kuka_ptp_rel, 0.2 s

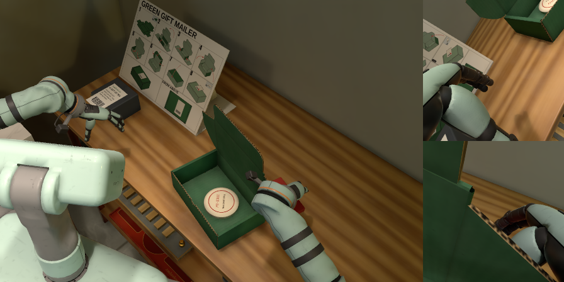R joints 33 52 -26 127 63 -115 134, 492 -241 943, 24 28 -93, 77 -63 1, 50, tips 12 10 104, 18 72 105, 3 73 105. L joints 37 78 -27 113 104 -68 14, 474 287 967, 0 0 -100, -74 68 0, 81, tips 13 11 103, 18 -89 104, 4 -90 105. Torso joints 251. Base. Camera -122 -329 1865, 59 28 -76, 41 -91 -1

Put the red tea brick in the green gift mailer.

R: PTP_REL {A1 4.09, A2 -5.24, A3 -4.83, A4 -0.74, A5 -1.72, A6 1.72, A7 -4.84}
R: GRIP(34.7)
